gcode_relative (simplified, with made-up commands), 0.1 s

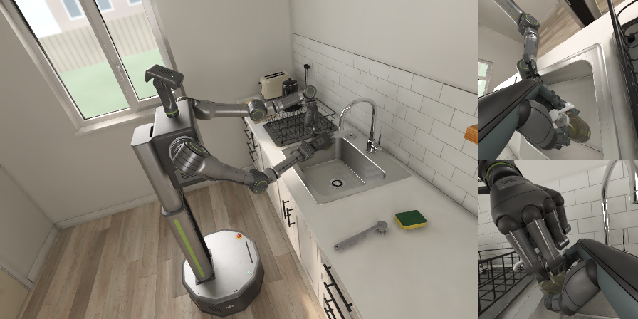R 855 99 980, 42 71 -56, 87 -14 48, 54, tips 19 14 148, 25 85 150, 5 85 149, -15 78 145, -33 81 130. L 828 111 1024, 43 -15 -89, 74 63 24, 26, tips 18 -29 148, 29 -75 149, 8 -71 149, -12 -48 79, -26 -46 71. Camera 215 -1166 1880, 7 82 -57, 96 -21 -19

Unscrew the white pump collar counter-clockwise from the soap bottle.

T1 G91 G1 X0.0 Y0.0 Z0.0 A0.0 B0.0 C0.0 S38.8
T2 G91 G1 X0.0 Y0.0 Z0.0 A0.0 B0.0 C0.0 S21.0
T2 M100 (thumb) 0.5 -5.8 -1.0
T2 M100 (index) -0.5 3.2 -0.4
T2 M100 (ring) 0.0 0.0 -1.0
T2 M100 (little) 0.4 0.0 -1.1
